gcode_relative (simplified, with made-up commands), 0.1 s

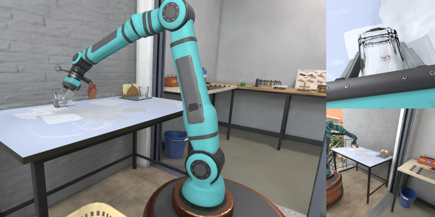R 775 151 835, 16 48 -86, 95 -31 1, 78. Base. Camera -153 741 1015, 49 -85 -20, -86 -50 4

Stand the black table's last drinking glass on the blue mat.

G91 G1 X2.0 Y-25.0 Z2.2 A-3.6 B0.3 C0.3 S67.8
